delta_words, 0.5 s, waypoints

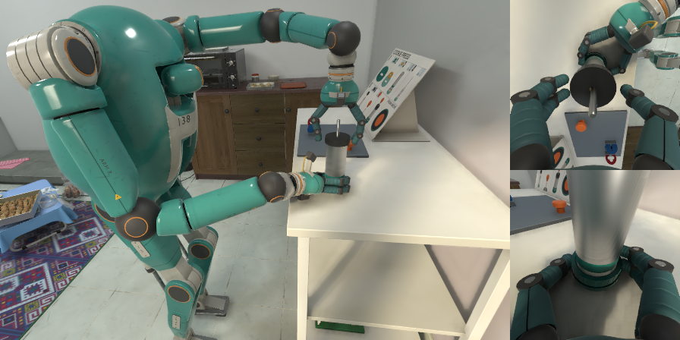R 199 408 674, 79 28 55, 60 -11 -79, 63, tips 0 -40 146, 12 37 147, -12 42 146. L 198 278 675, 0 100 -2, -96 1 28, 75, tips 0 46 145, 12 -45 147, -12 -45 146. Base. Camera 1205, -3 47 88, 100 7 0

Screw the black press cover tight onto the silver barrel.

R right 0 close 16t500503500i500500500m500494500 L right 1 near 3 ccw 63 tipleft 1 open 1t500500500i500500500m500499500
